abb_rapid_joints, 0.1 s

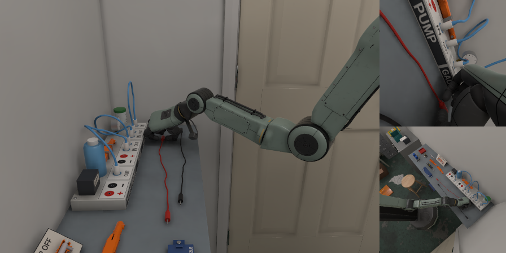R joints 1 18 86 -3 -50 -42, 761 -40 2, 37 -46 -81, 85 51 9, 8, tips 21 37 128, 24 76 131, 8 52 89, -13 48 80. Torso joints 655. Base. Camera 106 768 467, 51 -77 -37, -84 -55 0
MoveAbsJ [1.4,17.8,85.8,-3.0,-49.9,-42.4], vmax, fine, tool0;
g_MoveTo 8.2;
Set_thumb [20.8,36.8,127.7];
Set_index [23.7,76.2,130.5];
Set_middle [7.9,52.0,89.5];
Set_ring [-13.3,48.1,79.7];
Set_torso [655.2];
Set_base [0.0,0.0,0.0];

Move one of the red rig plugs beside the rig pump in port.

MoveAbsJ [1.4,17.8,85.2,-2.9,-49.4,-42.4], vmax, fine, tool0;
g_MoveTo 2.4;
Set_thumb [21.8,40.8,128.7];
Set_index [23.7,71.2,130.5];
Set_middle [7.9,52.0,89.6];
Set_ring [-13.3,48.1,79.8];
Set_base [0.1,0.0,0.0];
